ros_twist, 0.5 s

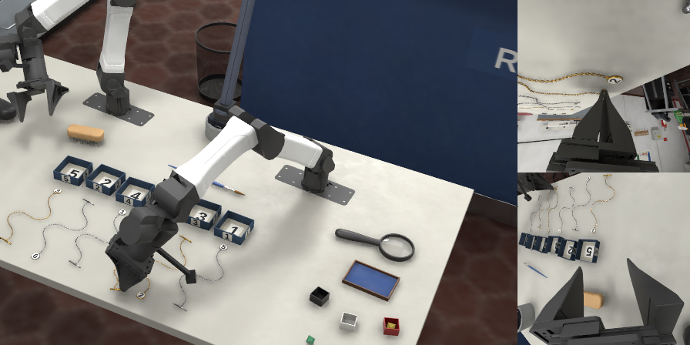R 329 -354 119, 48 52 -71, 45 -84 -32, 75. L 610 105 14, 33 -54 -78, 92 36 14, 3. Camera 1635 860 1357, -71 -32 -63, -47 88 7

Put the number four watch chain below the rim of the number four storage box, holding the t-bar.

right_twist: {linear: {x: 0.000, y: 0.000, z: 0.000}, angular: {x: 0.00, y: 0.00, z: 0.00}}
right_gripper: {position: 0.075}
left_twist: {linear: {x: -0.065, y: -0.006, z: 0.080}, angular: {x: -0.02, y: 0.02, z: 0.00}}
left_gripper: {position: 0.000}
